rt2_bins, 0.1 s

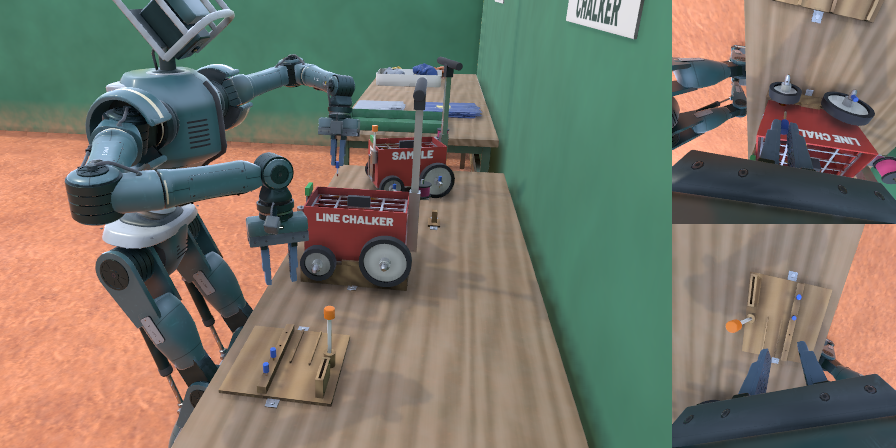R 426 -330 942, 6 -6 -100, -87 -50 -2, 38. L 381 260 1003, 1 -24 -97, 100 3 0, 11. Base. Camera 786 -1250 1459, -24 89 -38, 97 26 0

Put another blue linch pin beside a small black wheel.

0 128 128 128 128 128 128 167 128 128 110 128 128 130 255 128 128 128
